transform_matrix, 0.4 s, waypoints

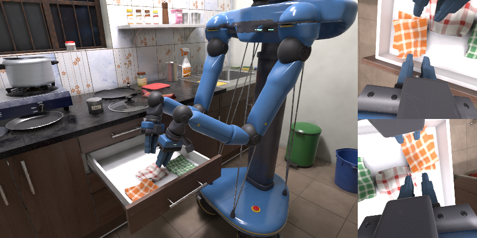R 589 -56 716, 35 31 -88, 91 12 40, 19. L 581 36 700, 36 -19 -91, -93 -15 -33, 19. Base. Camera 889 701 1182, -48 -80 -37, -85 52 -4
right matrix: -0.231 0.910 0.345 0.589 0.942 0.120 0.313 -0.056 0.244 0.398 -0.885 0.716; gripper: 0.019
left matrix: 0.076 -0.931 0.357 0.581 -0.969 -0.153 -0.194 0.036 0.236 -0.331 -0.914 0.700; gripper: 0.019
base: 0.000 0.000 0.000

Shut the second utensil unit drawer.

right matrix: -0.223 0.852 0.474 0.561 0.957 0.097 0.275 -0.076 0.189 0.515 -0.836 0.760
left matrix: 0.052 -0.942 0.332 0.556 -0.890 -0.195 -0.413 0.077 0.453 -0.274 -0.848 0.722; gripper: 0.006
